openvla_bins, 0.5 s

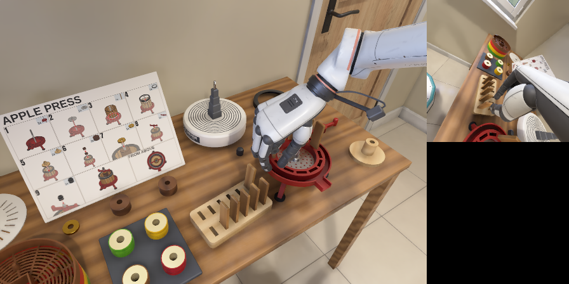R 148 51 710, -1 69 72, -96 20 -21, 4, tips 21 48 176, 22 85 178, 9 62 105, -14 57 94, -31 56 84. Base. Camera 711, 0 -72 -69

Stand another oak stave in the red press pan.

117 145 145 122 85 83 7 128 128 128 128 128 128 128 128 128 128 128 128 128 128 128 128 128 128
